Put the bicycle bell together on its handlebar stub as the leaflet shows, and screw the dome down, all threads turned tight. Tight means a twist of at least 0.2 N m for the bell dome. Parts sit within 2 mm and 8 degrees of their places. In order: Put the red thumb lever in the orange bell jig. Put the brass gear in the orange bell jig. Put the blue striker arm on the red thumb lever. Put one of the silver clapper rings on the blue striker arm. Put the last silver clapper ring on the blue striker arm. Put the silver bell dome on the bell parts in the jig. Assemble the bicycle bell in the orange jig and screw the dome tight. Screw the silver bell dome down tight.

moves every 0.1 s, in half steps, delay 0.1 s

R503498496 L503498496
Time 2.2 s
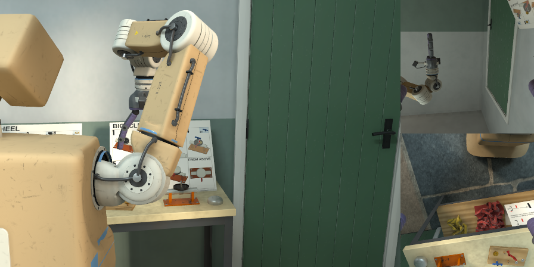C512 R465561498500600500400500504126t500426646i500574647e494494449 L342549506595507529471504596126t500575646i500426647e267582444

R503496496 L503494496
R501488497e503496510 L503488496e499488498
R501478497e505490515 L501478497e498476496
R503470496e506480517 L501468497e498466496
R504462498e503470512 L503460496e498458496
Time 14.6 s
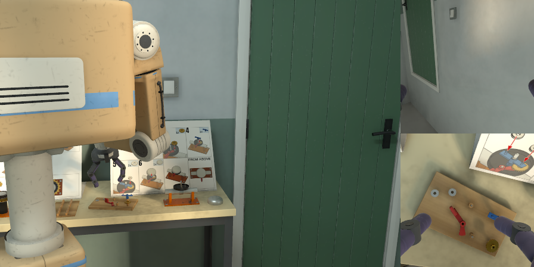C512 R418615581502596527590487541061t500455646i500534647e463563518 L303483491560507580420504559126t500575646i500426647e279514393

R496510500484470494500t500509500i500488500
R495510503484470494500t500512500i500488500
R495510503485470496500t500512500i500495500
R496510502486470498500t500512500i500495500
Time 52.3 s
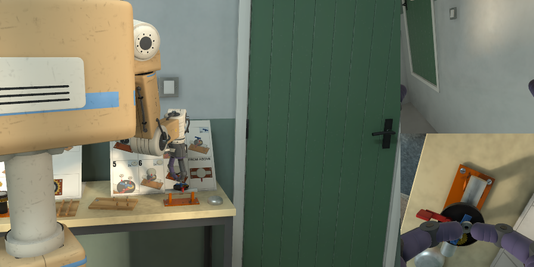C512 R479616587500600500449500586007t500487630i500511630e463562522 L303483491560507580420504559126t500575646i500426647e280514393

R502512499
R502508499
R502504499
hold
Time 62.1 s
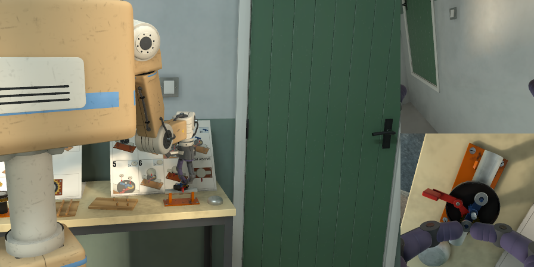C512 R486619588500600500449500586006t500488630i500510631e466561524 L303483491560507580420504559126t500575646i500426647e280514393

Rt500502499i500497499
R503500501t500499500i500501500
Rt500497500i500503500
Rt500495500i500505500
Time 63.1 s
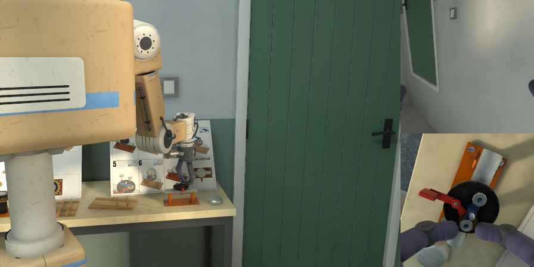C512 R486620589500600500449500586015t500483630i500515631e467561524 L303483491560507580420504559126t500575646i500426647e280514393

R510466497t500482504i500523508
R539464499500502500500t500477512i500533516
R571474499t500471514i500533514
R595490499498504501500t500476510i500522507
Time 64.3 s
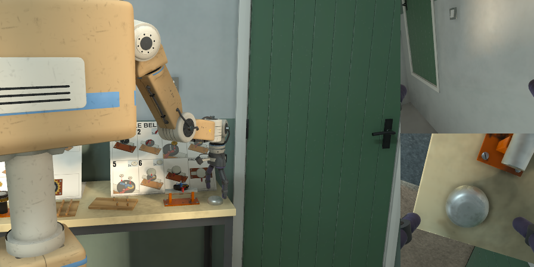C512 R515625589500600500453500588100t500441646i500557647e482554531 L303483491560507580420504559126t500575646i500426647e279514393

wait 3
Rt500499500i500501500
R501498497t500495500i500505500
Rt500493501i500511500
Rt500488501i500514500
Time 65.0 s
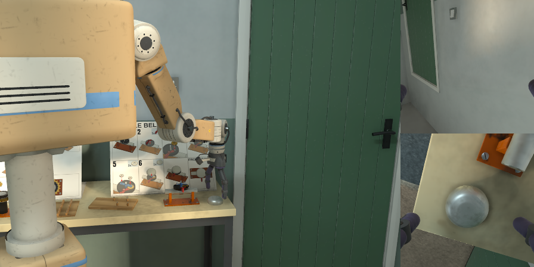C512 R515625589500600500453500588106t500438646i500560647e482554531 L303483491560507580420504559126t500575646i500426647e280514393

Rt500489500i500511500
hold
Rt500497499i500502500
hold
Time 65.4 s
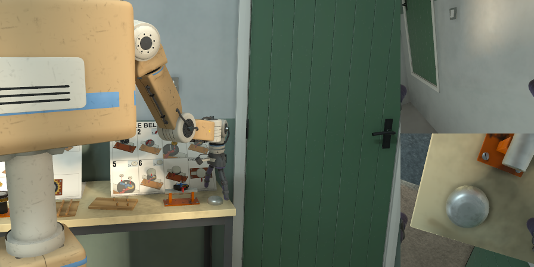C512 R515625589500600500453500588126t500426646i500574647e482554531 L303483491560507580420504559126t500575646i500426647e280514393

hold
R499500498t500512500i500488500e508496503
R499504498
R501506497t500511499i500490499
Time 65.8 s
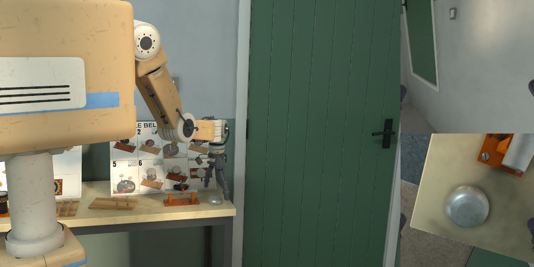C512 R515626589500600500453500588118t500432647i500567648e483554531 L303483491560507580420504559126t500575646i500426647e280514393

R502506499t500507499i500491499
R499508498t500506500i500490500
R499508498t500505500i500489500
R499510498t500506500i500488500
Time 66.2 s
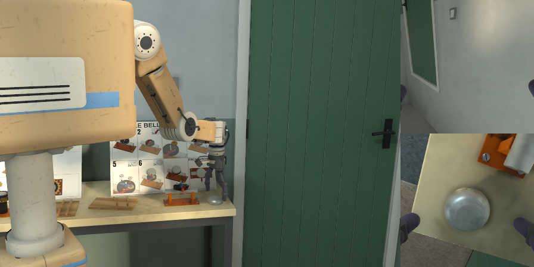C512 R514628589500600500453500588095t500443646i500555647e484554531 L303483491560507580420504559126t500575646i500426647e280514393

R501510497t500507500i500489500
R499512498t500507500i500496500
R501510497t500508500i500495500
R499508498t500508500
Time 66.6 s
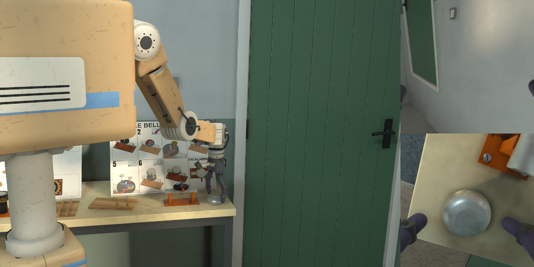C512 R514631589500600500453500588077t500451646i500544647e484553532 L303483491560507580420504559126t500575646i500426647e280514393

R501506497t500498500
R499506498t500501500i500490499
R502504499t500502500i500499500
R502502499
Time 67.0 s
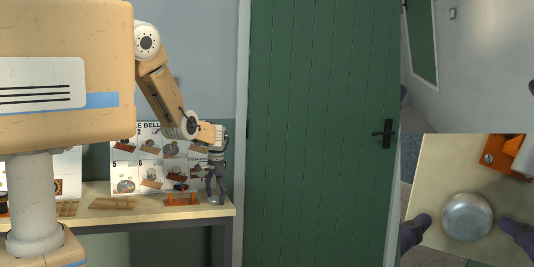C512 R514633589500600500453500588067t500454646i500538646e485553532 L303483491560507580420504559126t500575646i500426647e280514393

Rt500503500
Rt500502500
R499498498t500505500i500495500
Rt500505500i500495500
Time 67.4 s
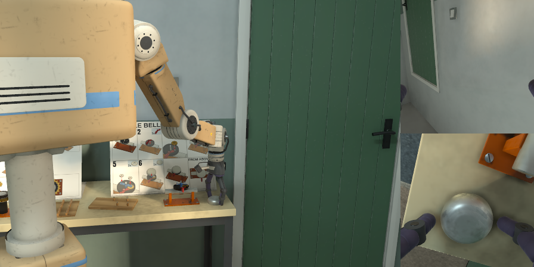C512 R514633589500600500453500588064t500459646i500540647e485553532 L303483491560507580420504559126t500575646i500426647e280514393

Rt500505500i500495500
Rt500505500i500495500
Rt500505500i500495500
Rt500500499i500495500
Rt500504499i500494499
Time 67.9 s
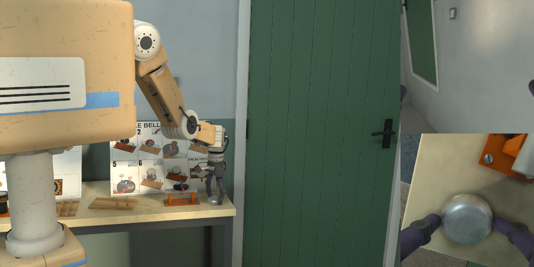C512 R514633589500600500453500588051t500464646i500533646e485553532 L303483491560507580420504559126t500575646i500426647e280514393

Rt500508498i500488497
Rt500513498i500483496
Ri500484496
Rt500513498i500484496
hold
Ri500483496
hold
R502496499
R502490499
R501478497
R499464498500496500500
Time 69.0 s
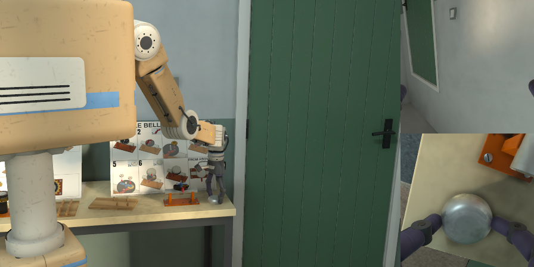C512 R514631589500600500453500588050t500465646i500533646e484553532 L303483491560507580420504559126t500575646i500426647e280514393

R496442497501474502500
R493428499501446502500
R488430497498418501500
R481444498498400501500
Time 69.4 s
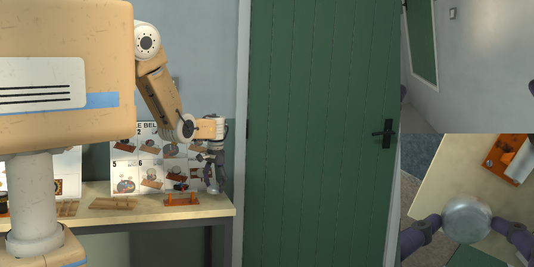C512 R513619589500600500426500567050t500465646i500533646e482555531 L303483491560507580420504559126t500575646i500426647e280514393

R474456497498394501500
R468462498500392500500
R459470497500392500500
R454480497498394501500
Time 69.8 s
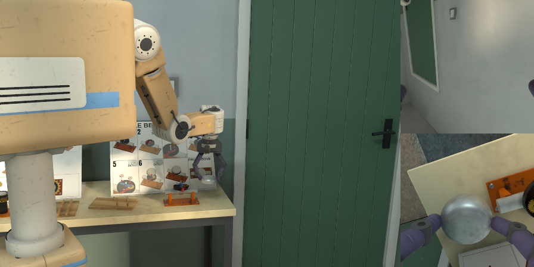C512 R506611589501600501400501497050t500465646i500533646e477555534 L303483491560507580420504559126t500575646i500426647e280514393

R452488496498394501500
R452492496498392501500e459504511
R452494496498394501500e458508500
R448496498499394503500e459510493
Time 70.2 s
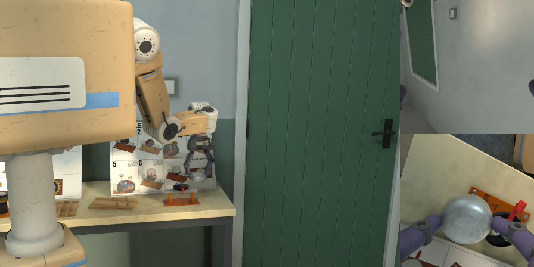C512 R496610588501600500429500430050t500465646i500533646e468555536 L303483491560507580420504559126t500575646i500426647e279514393

R445500497501396502500e463508491
R447506496500406500500e468506493
R454514496500432500500
R465522497500464500500
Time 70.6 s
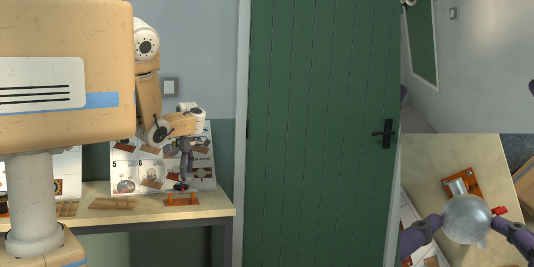C512 R485611588500600500485500401050t500465646i500533646e462557534 L303483491560507580420504559126t500575646i500426647e280514393

R481518498501484502500
hold
hold
hold
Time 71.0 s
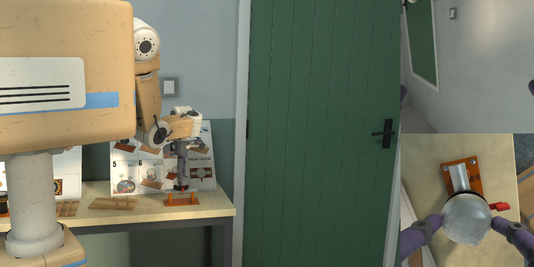C512 R483614588500600500493500400050t500465646i500533646e462557533 L303483491560507580420504559126t500575646i500426647e280514393

R499502498
R499506498
R501506497
R502504499
